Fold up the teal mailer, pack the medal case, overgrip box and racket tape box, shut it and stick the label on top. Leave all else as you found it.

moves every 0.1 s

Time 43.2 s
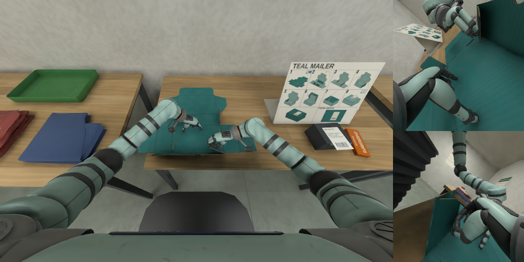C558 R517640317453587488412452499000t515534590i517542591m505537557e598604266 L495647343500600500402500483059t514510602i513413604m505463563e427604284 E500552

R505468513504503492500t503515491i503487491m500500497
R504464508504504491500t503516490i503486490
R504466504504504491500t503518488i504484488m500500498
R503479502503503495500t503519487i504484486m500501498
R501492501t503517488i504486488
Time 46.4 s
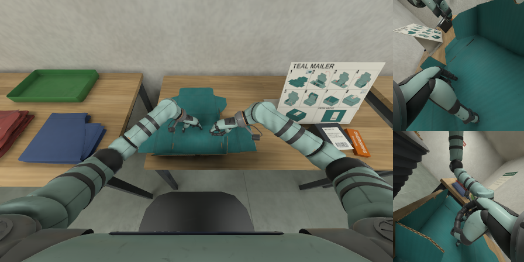C558 R520624321465594497406465502000t514532589i517544590m506538553e606594272 L495647343500600500402500483059t514510603i513413604m505463563e427604284 E500552

R497500503500501498500t500497505i499503504m500500503 L497497498t500492501i500511500
R494500507500502495500t500481515i497520515m500500505 L496479498500499501500t499487496i500509499
R491500509500502494500t500465516i496540514m500499507 L483471495502499498500i500505495
R490499509500502494500t499464509i497539507m500499507 L464479489503500493500t499494494i500501493
R490499508501503493500t499473500 L450490486504501489500t500495493i500502494e461509469
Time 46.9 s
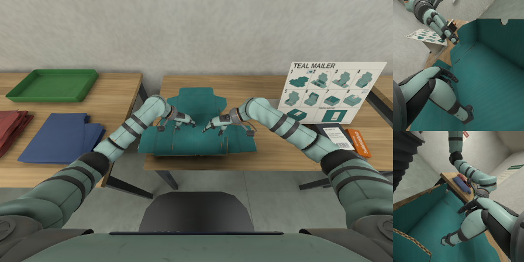C558 R517625325474597498404474505049t514498605i513583605m506536561e603592276 L484638339507600504402507482040t513497598i513424600m505463563e417603280 E500552

R490500508501503493500t499486497i500511497 L445496485505502488500t500495493i500504494e463509463
R491500509500503494500t499494498 L445499485505502489500t500495494i500504494e466507463
R491501510500503494500 L446500485505502489500t500495496i500504494e470504464
R491501510500503493500 L448501482505502488500t500495498i500504496e474503462
R492500509501502493500i500499500 L450502477505501488500t500496499i500505498e478503459
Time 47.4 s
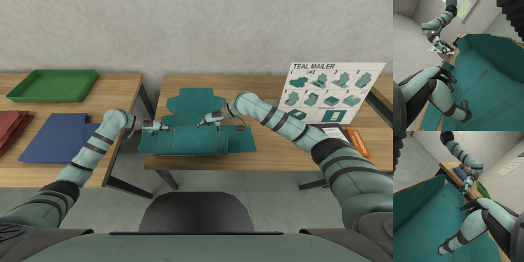C558 R512626331487599499401487510061t513489603i513590603m506536562e597589284 L456638331529595513406530487029t513489591i513431591m505463563e399607259 E500552

R492501509501502494500 L453504470506501488500t500495500i500505500e482504456
R491500509500503494500 L456505464506502488500t500495500i500505500e486503454
R491502509500503493500 L467506459506502490500i500505500
R492506510501503493500 L480509454505502492500i500505500
R493511508501502495500 L494512450504502494500t501499500i501505500
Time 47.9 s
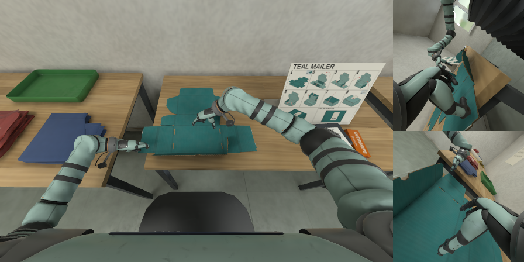C558 R508629337499600500401499515061t513489603i513589603m506536562e590586291 L439642310546586522413548494020t513483591i514439591m505463563e393609233 E500552

R496515505500501497500 L506513449503501497500t501499500i501505500
R499518502500501498500 L509509462501501499500t501498500i501505500
R500520500 L505503482500501499500t500497500i500505500
R500521500 Lt500496500i500505500
R501521500 Lt500496500i500505500
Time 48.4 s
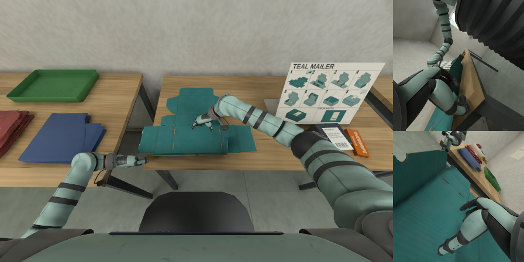C558 R507640339501600499401501516061t513489603i513589603m506536562e585590291 L441645298548585523414550495012t514480591i515446592m505463563e395610218 E500552

R501518499 Lt501496500i501505500
R501514498 Lt501496500i501505500
R500510498 Li501505500
R501508499 Lt500496500i500505500
R501507499 Lt500496500i500505500
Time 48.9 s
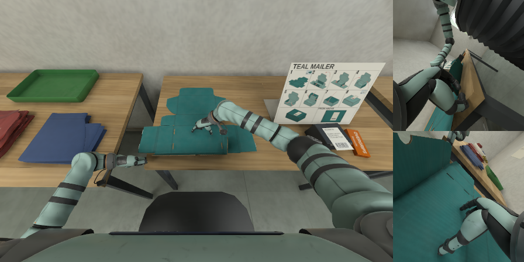C558 R507647339501600500401501516061t513489603i513589603m506536562e583594289 L441645298548585523414550496003t515474591i516453592m505463563e394610218 E500552

R501508499 Li501505500
R501509499t500501501i499500501 Lt500497500
Lt500496499
Lt500495499
R501508500i500499500 Lt500495500
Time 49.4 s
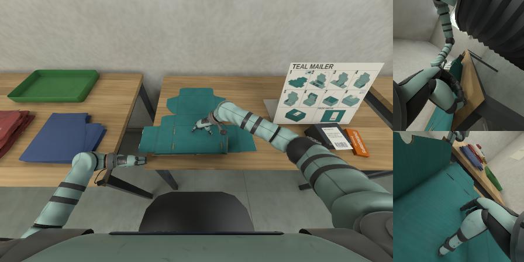C558 R507647339500600500401500516062t512488603i512589604m506536562e583594289 L441645298548585523414550496000t515469590i517457592m505463563e395610219 E500552

Rt502502501i501499500 Lt500496500
Lt500496500
Lt500497498i500504497
Ri501497501 L500500502t500498498i500503498m500500497
Rt502503501i501495501
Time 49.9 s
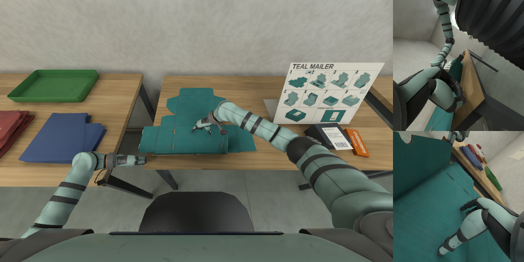C558 R507647339500600500401500516062t512488603i513589603m506536562e583594289 L441646299548585523414550496000t515467590i516458591m505463561e395610219 E500552

Ri501494502
Ri500492502 Lm500500497
Rt501504501i500490503
Ri500488503
Ri501487504
Rt502505502i501486504
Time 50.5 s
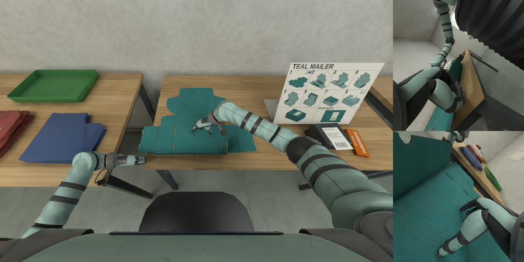C558 R506647339499600500401499516062t512487602i513588604m506536562e583594289 L441646299548585523414550496000t514467590i516458591m505463558e395610220 E500552

Rt502506502i501486503
Lt500499499
Rt502507502 L502499501
L515501506500501500500
Rt502508502 L530504513500502500500
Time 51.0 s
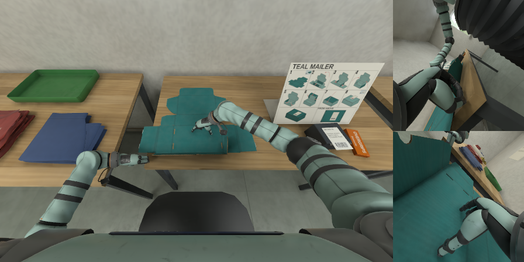C558 R506647339499600500401499516062t513488602i513587604m506536562e583594289 L446647300549584522414551497000t514467590i516458591m505463558e396611221 E500552

L533502520500502500500
Rt502508502 L527497525500502501500
Rt502509502 L518491530500502501500e508505532
L511486533499501500500
L517483533496502500500
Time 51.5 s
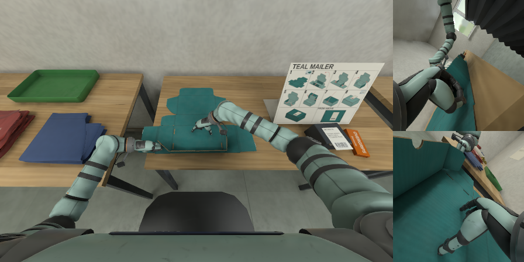C558 R506647339499600500401499516060t513489603i513588604m506536562e583594289 L458643316549585519414550499000t514467590i516458591m505464557e401615237 E500552

Rt501506501 L528483530492504500500
Rt501505500 L538488521489506500500
Rt501504500 L544494511487507500500
L544501498487507500500
R502509499 L540507486489507500500
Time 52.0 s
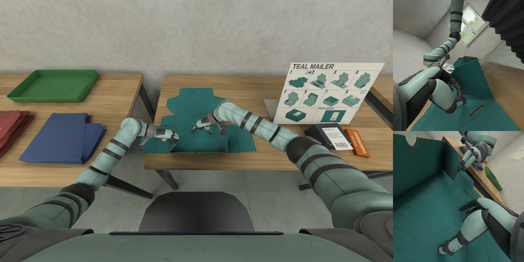C558 R506647339500600500401500516060t513489602i513588604m506536562e582594289 L479641320550586494413550499000t514467590i516458591m505463557e408613259 E500552

L531510478492505500500
L521510475496502500500
L512507483498501500500
Rt500505501 L504502494
L498494508501499501500
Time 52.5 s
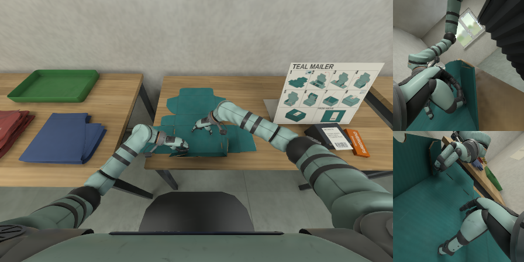C558 R506647339500600500401500516060t513489602i513588604m506536562e582594289 L487644312549586487413550499000t514467590i516458591m505463557e412616257 E500552

L494485520502498503500t501494497i501505497
L493476521503498505500t502489494i502510493m500500499e494491517
L494469516504497507500t503483490i503514489m500500498e490490514
L495464510505496509500t504481488i504516487m500500497e486487512
Rt500505501 L495464505505495510500
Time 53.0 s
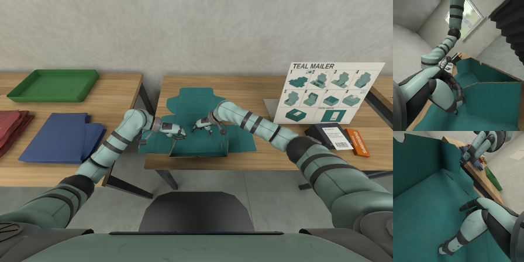C558 R506647339499600500401499516060t513489602i513588604m506536562e583594289 L483629321538592496408538497000t514466590i516459591m505463555e407610265 E500552

L497475502503497507500m500500498
Rt499505501i500486503 Lt504483488i504515488m500499498
Lt503487491i503511491m500500498
Lt502492495i502507495m500500498
Lt501497498i501502498m500500498
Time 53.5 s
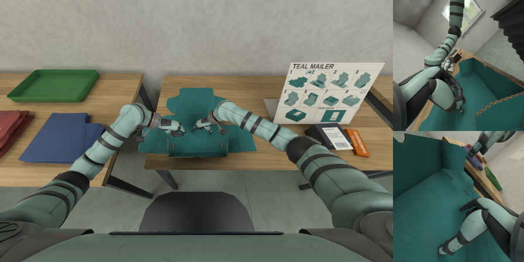C558 R506647339499600500401499516060t513489602i513587604m506536562e582594289 L483625321534594498406534496000t514466590i516458591m505463552e404607267 E500552

Lt501500499i501499499m500499499
Lm500499501
Lt500500499m500500503
Li500501500m500501504
hold
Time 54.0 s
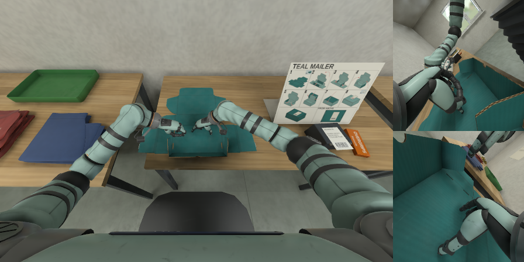C558 R506647339499600500401499516060t513489602i513588604m506536562e583594289 L483625321534594498406534496000t514467589i517457591m505463555e404607267 E500552

Lt500499499i500502499m500500503
Lt501491495i501508494m500500502
Lt502487492i502512491m500500499
Lt502491495i502508495m500500498
Lt501497499i501503499
Lt501500500i501500500m500500498
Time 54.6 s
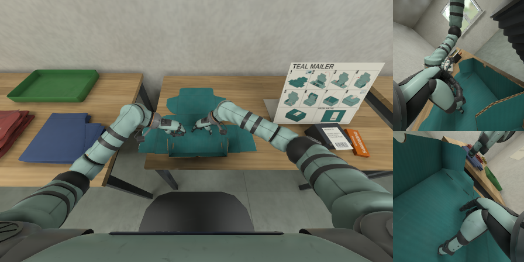C558 R506647339499600500401499516060t513489602i513588604m506536562e583594289 L483625321534594498406534496000t514466589i516458590m505463555e404607267 E500552

Li501499500m500499499
Lm500500501
Lm500500502
Lt500497499i500503499m500501503
Lt501490494i501510494
Lt502487492i502512491m500500499
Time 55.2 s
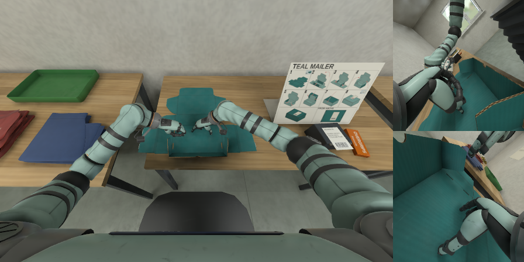C558 R506647339499600500401499516060t513489602i513588604m506536562e583594289 L483625321534594498406534496000t514466589i517458590m505464557e404607267 E500552

Lt502492495i502508495m500500497
Lt501497498i501503498
Lt501501500i501499500m500500498
Lm500499499
Rt499505501 Li500499501m500499501
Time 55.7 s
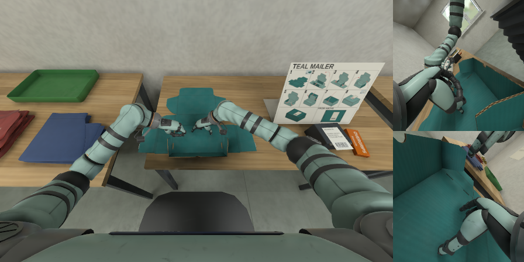C558 R506647339499600500401499516060t513489602i513588604m506536562e583594289 L483625321534594498406534496000t514467589i517457590m505463553e404607267 E500552

L498499503500499500500m500500502
L488502519500497503500t500506502i499495502m500500503
L476506535500495506500t498516503i498483502m500500505
L471507541500495507500t497522502i496475501m500500505
L471506542501495508500t498518500i496479499m500500505
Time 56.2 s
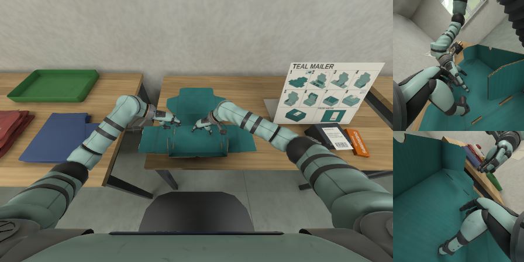C558 R506647339499600500401499516060t513489602i513587604m506536562e583594289 L472628336527596500404527490021t513484592i514438593m505463559e404603273 E500552

L471506542501494508500m500500504
L471508541501494508500i499496499
L473514538503494506500
L476522533505494505500
L481529527506495503500
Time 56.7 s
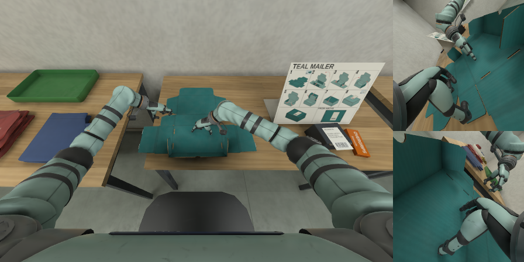C558 R506647339499600500401499516060t513489602i513587604m506536562e583594289 L458636357516598507403517481031t512490591i513431591m505463563e407597282 E500552

L486532520507495502500t500499500i500501500
L493527511t501499500
L498520504
L501514501
L502510500
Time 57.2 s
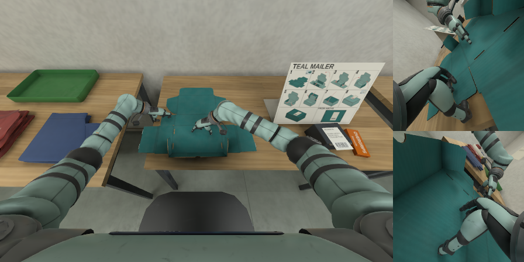C558 R506647339499600500401499516060t513489602i513587604m506536562e583594289 L455649361515598512404517478030t513489591i513431592m505463563e413599283 E500552

L503506500
L503502500t499500500
Rt499505500 L505502500
L508502500500500498500
L506500500502500492500
